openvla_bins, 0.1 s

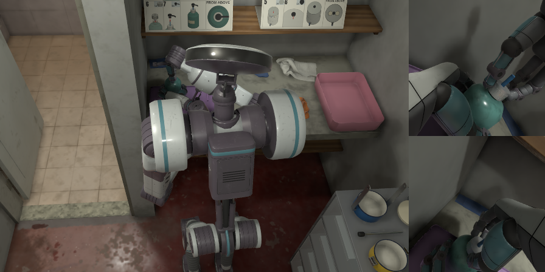R -164 -307 1900, -4 61 79, -10 -79 60, 34, tips 22 30 153, 34 85 155, 9 85 154. L -164 -257 1959, -12 -57 81, 99 -7 10, 82, tips 22 -8 153, 30 -109 154, 5 -111 154. Base. Camera 1480, 4 -60 -80

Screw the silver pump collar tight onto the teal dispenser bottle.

128 128 128 129 104 96 79 127 126 128 128 129 128 128 128 128 128 128 128 128 128 128 144 128 128 128 128 128 128 128 128 128 128 128 128
